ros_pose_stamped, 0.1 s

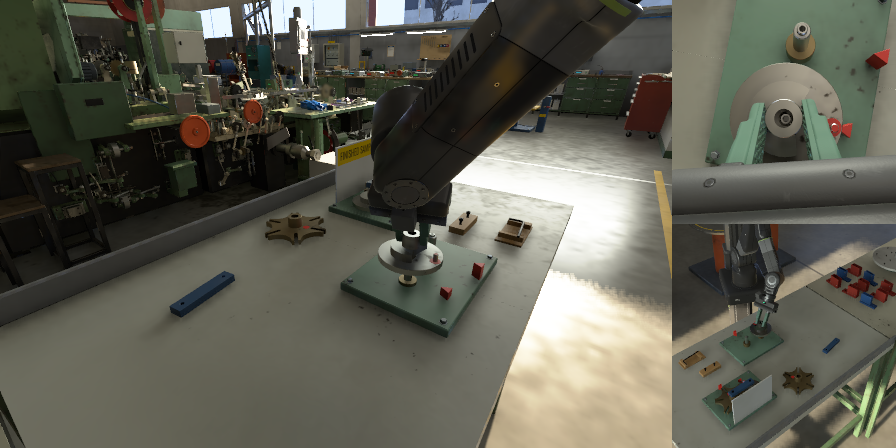R 568 -31 110, 33 -39 -86, -77 -64 0, 29. Base. Camera 171 309 376, 81 -40 -43, -45 -89 -1
pose: {position: {x: 0.5684, y: -0.0309, z: 0.1100}, orientation: {x: 0.875, y: -0.406, z: 0.239, w: 0.114}}
gripper: {position: 0.0288}
base: {forward: 0.0000, left: 0.0000, turn_left: 0.000}

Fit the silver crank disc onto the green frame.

pose: {position: {x: 0.5682, y: -0.0304, z: 0.1084}, orientation: {x: 0.874, y: -0.406, z: 0.240, w: 0.114}}
gripper: {position: 0.0003}
base: {forward: 0.0001, left: -0.0001, turn_left: 0.000}
